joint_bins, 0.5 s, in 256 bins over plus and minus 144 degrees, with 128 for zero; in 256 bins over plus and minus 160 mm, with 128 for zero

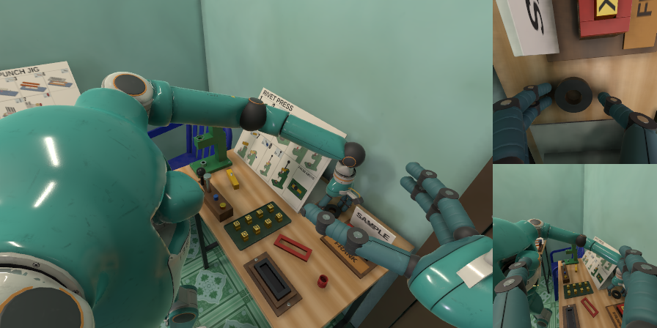R joints 52 38 12 100 -52 92 -128, 400 -148 453, -22 97 -7, 97 23 3, 126, tips 0 -75 146, 12 74 147, -12 74 147. L joints 79 33 -69 53 77 -78 51, 596 177 17, 0 2 -100, -96 -27 -1, 70, tips 0 44 146, 12 -43 147, -12 -43 147. Torso joints 468. Base. Camera 225 -330 670, 12 76 -63, 99 -15 0

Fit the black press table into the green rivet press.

128 128 128 128 128 128 128 255 128 128 128 128 128 128 128 128 128 128 128 128 128 128 128 128 86 128 114 126 128 140 127 128 139 127 128 128 128 128
